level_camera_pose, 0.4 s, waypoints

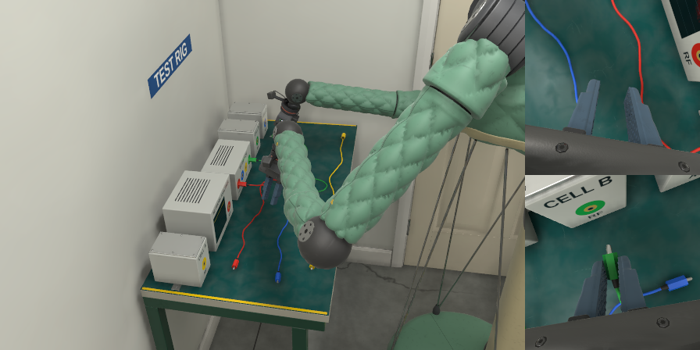R 1 1018 1712, -38 91 14, 35 0 94, 14. L -29 998 1300, -30 91 -27, -69 -1 72, 28. Base. Camera 1878, -3 57 82, 100 5 0
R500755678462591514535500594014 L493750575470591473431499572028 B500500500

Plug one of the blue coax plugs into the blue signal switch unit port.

R492760677460591509522500598000 L494750551481591465412500548028
